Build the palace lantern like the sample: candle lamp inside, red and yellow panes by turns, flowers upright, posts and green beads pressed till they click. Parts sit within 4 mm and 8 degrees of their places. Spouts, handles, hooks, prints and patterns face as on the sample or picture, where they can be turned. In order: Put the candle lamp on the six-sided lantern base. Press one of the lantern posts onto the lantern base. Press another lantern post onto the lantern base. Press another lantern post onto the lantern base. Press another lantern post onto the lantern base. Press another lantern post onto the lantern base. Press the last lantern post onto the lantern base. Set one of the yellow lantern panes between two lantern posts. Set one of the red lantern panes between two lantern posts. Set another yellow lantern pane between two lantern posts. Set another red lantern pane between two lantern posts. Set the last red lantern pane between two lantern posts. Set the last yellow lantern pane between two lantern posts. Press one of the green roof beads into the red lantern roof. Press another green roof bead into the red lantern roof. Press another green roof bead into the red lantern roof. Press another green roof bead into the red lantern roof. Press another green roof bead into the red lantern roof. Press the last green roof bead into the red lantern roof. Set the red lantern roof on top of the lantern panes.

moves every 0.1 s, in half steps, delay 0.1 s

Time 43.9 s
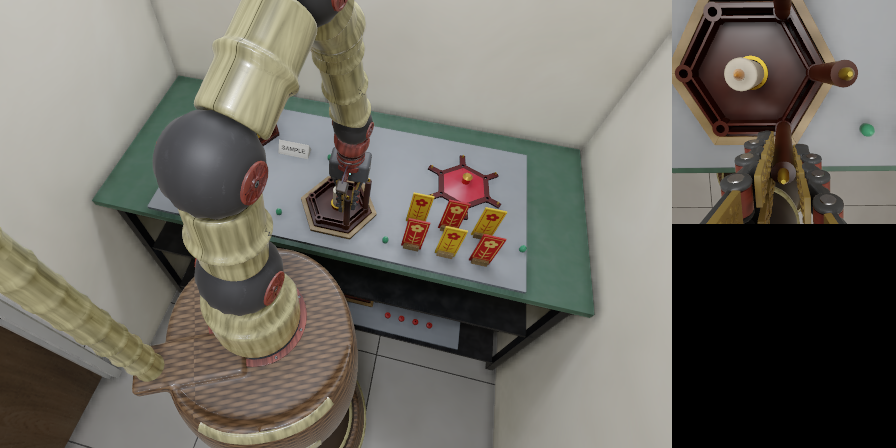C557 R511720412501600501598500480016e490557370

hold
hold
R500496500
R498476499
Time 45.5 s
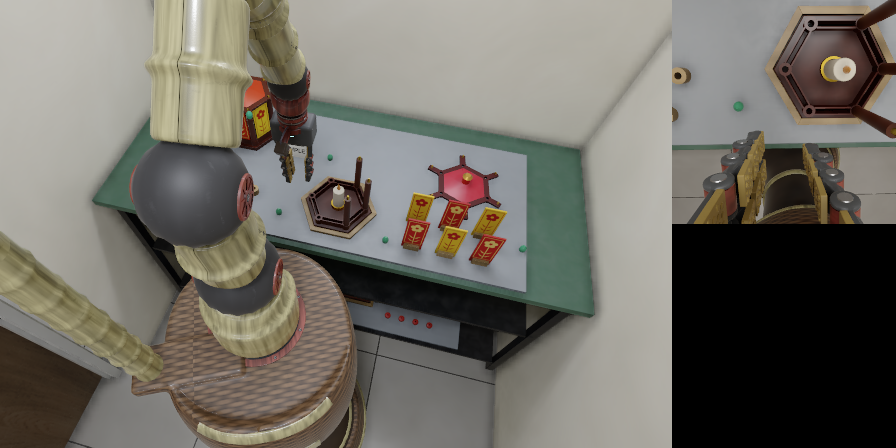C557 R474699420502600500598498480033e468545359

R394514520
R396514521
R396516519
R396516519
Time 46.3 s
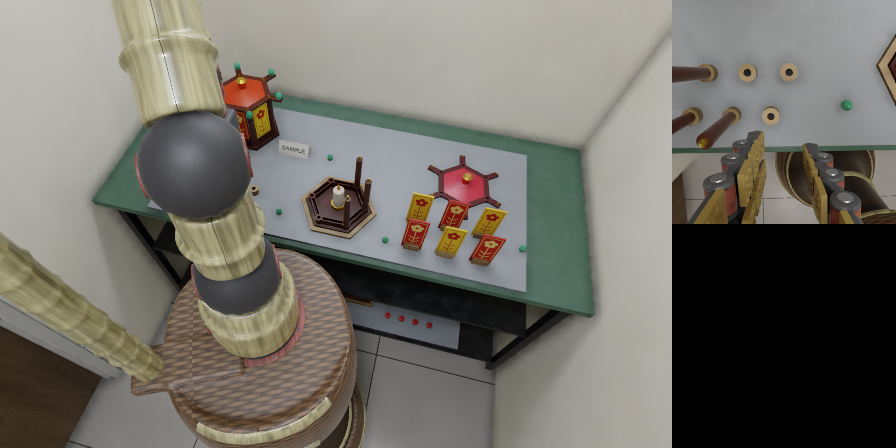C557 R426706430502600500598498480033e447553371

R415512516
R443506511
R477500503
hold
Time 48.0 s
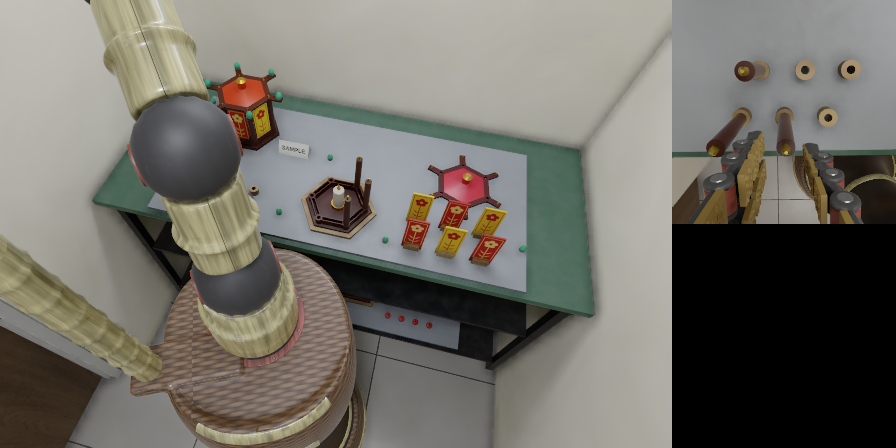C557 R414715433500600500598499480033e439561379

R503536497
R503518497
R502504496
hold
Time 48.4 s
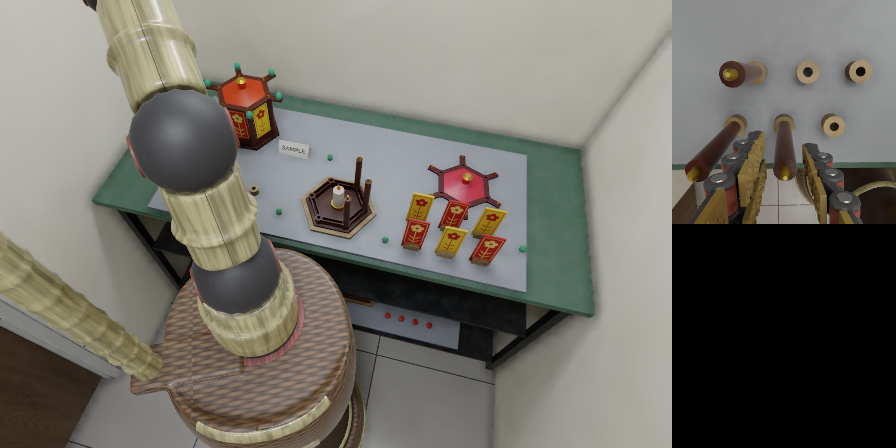C557 R414723433500600500598500480027e438565382

R503498499
R503498499500500500477
hold
hold
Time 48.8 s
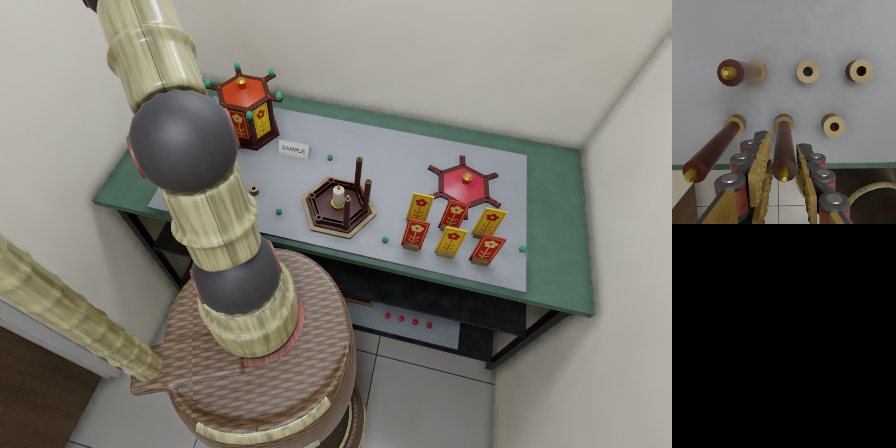C557 R414723433500600500598500480017e438565382

hold
hold
hold
R503492499
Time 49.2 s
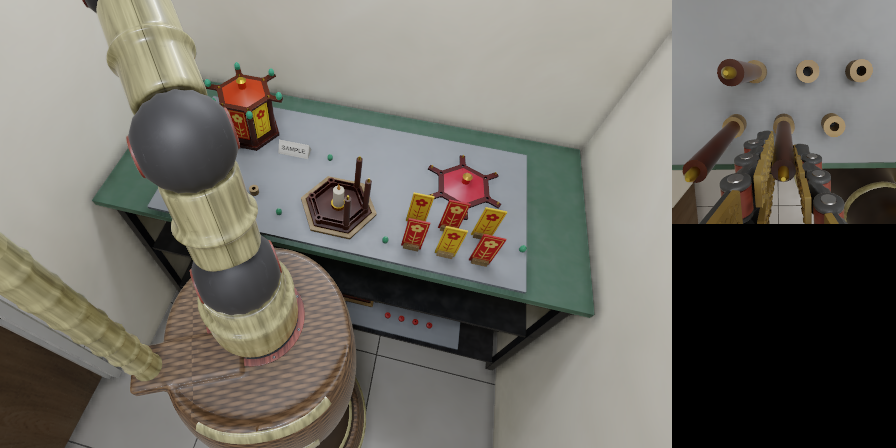C557 R414723433500600500598500480016e438565382

R503468499
R511444500
R541438506
R574450514
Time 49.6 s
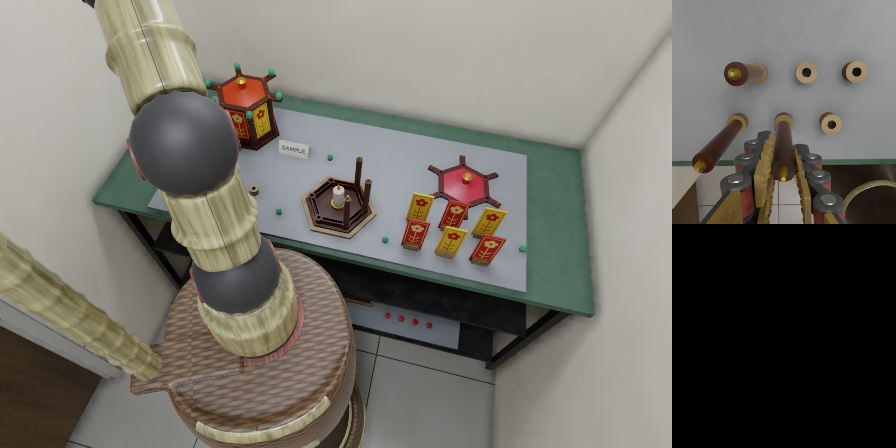C557 R416715433500600501598500480016e442559377

R598470520
R605488523
R608496522
R606496521
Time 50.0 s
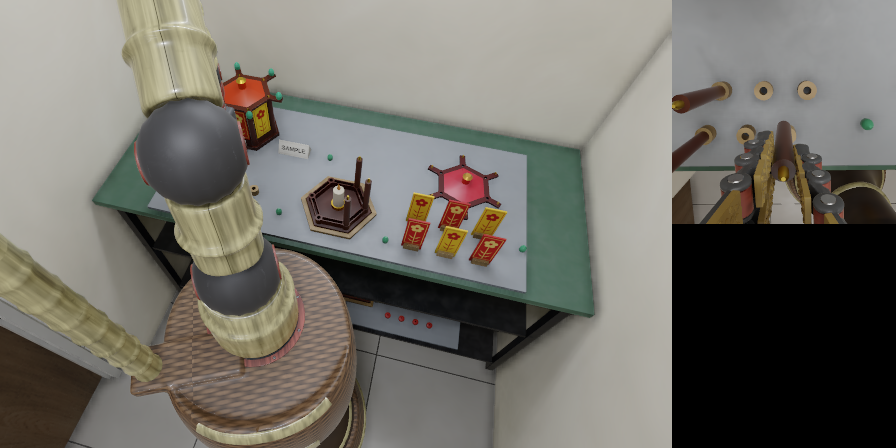C557 R436710437499600500598501480016e454556378

R606496521
R609496520
R611496521
R608496522
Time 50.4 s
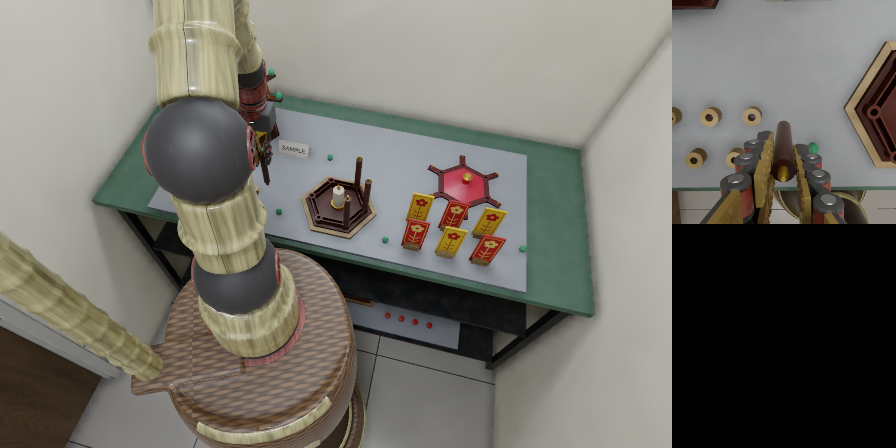C557 R460710442499600500598501480016e465556380

R607496524
R607498524
R608500522
R604504520
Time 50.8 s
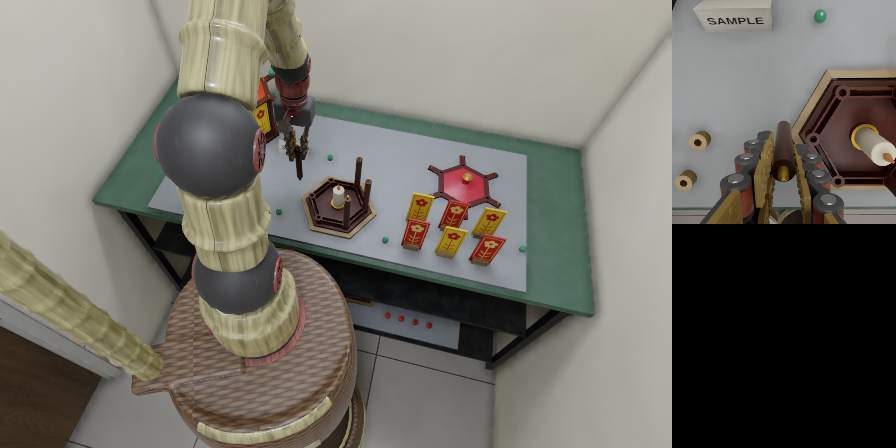C557 R483710447499600500598501480016e476559383

R584512516
R558518512
R528512505
hold
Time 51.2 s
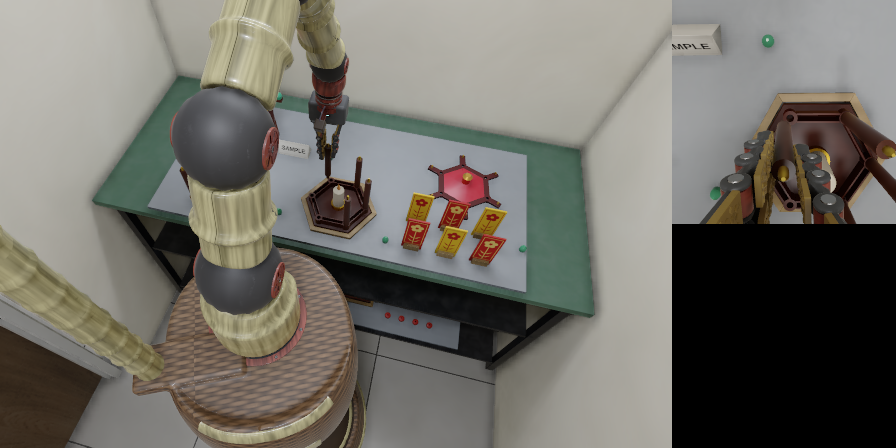C557 R500713450500600500598500480016e483562386

R496496498
hold
hold
hold
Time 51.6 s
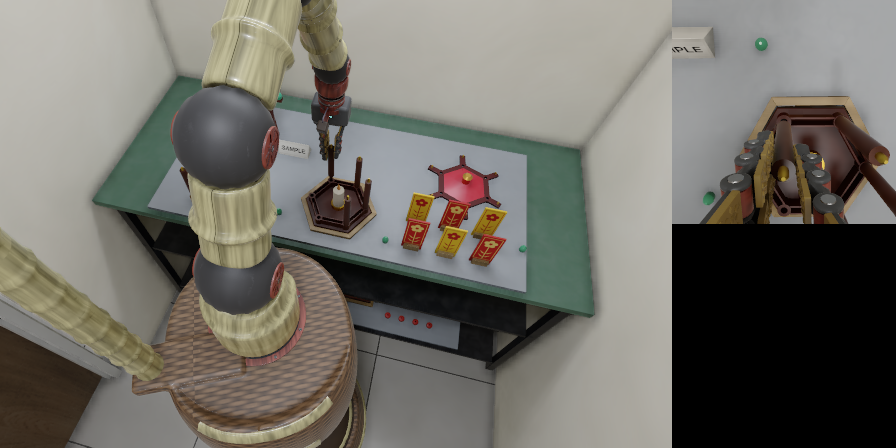C557 R499713450501600500598500480016e483562386

R501500498
R499504497
R499506497
R499508497
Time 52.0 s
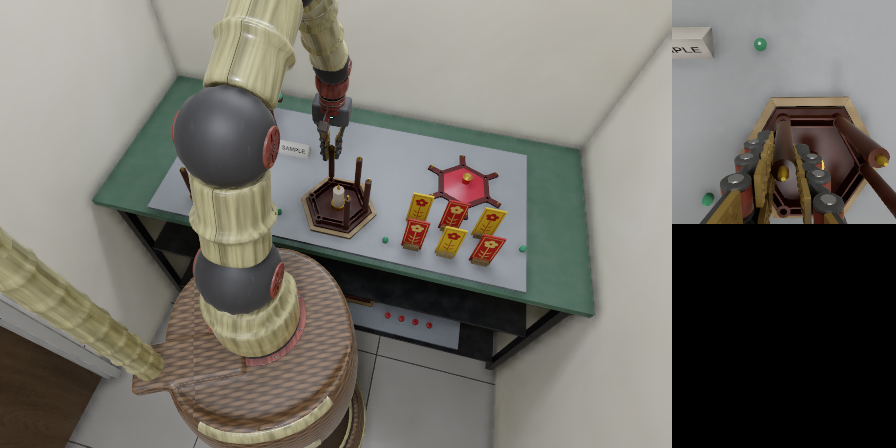C557 R500714451500600500598500480016e484563387

R499508497
R499508497
R499508497
R499508497500500500500
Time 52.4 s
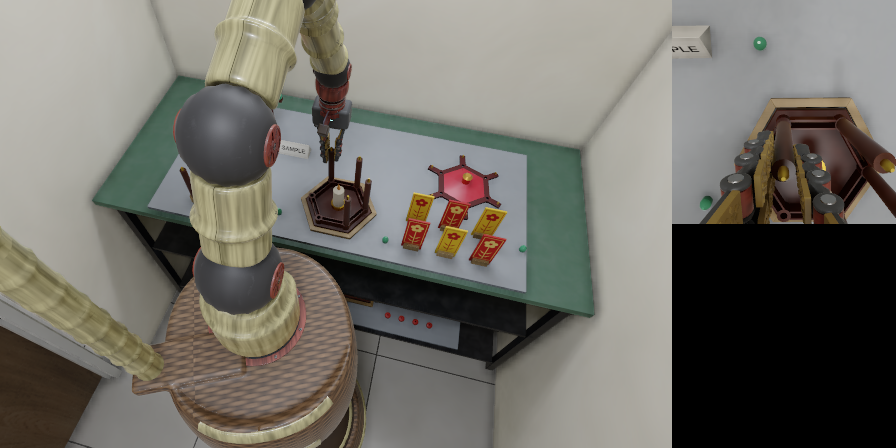C557 R500717451500600500598500480016e484565388

R499508497
R499508497
R497508497
R498506495
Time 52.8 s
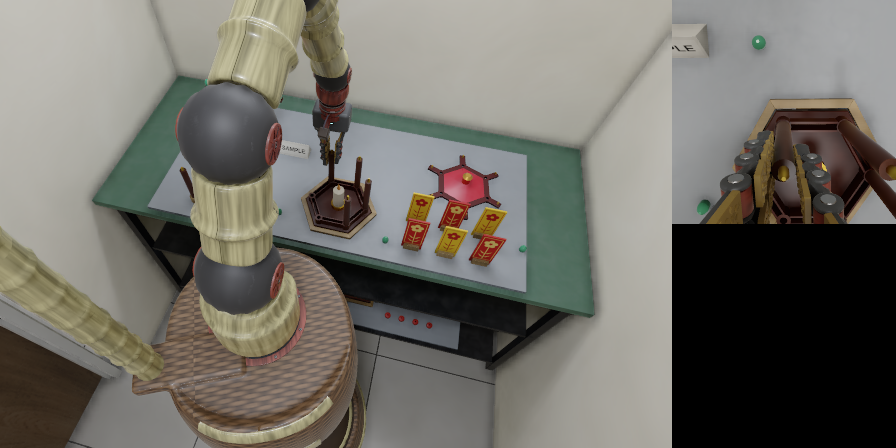C557 R500719451500600500598500480016e484566389

R497510492
R497516492
R497520492
R499522493
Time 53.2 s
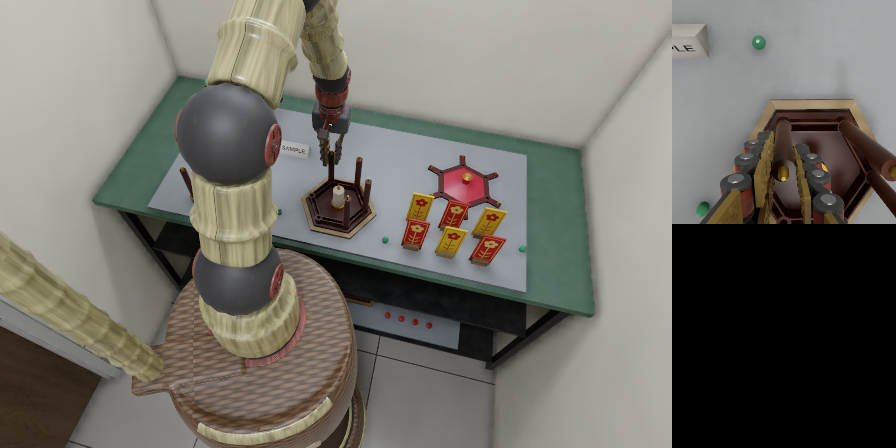C557 R500719450501600501598500480016e484566390

R500498500500500500500
R499496497
hold
R499496497500500500500
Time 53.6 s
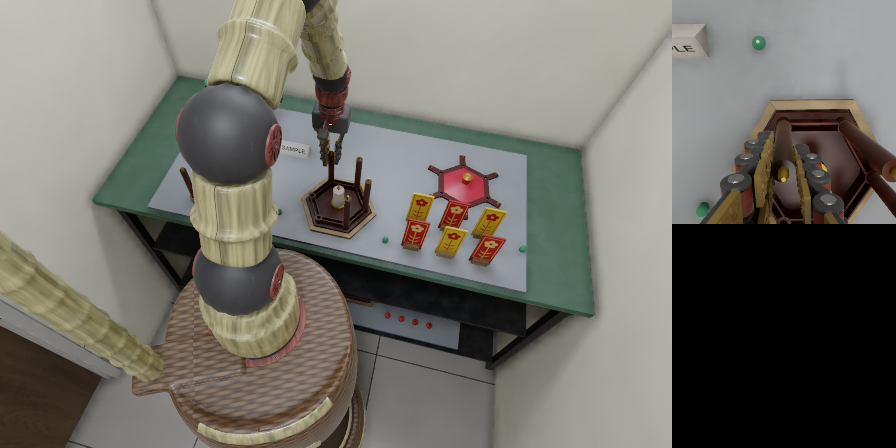C557 R500719451500600501598500480016e484566389

hold
hold
R500496496500500500514
hold
hold
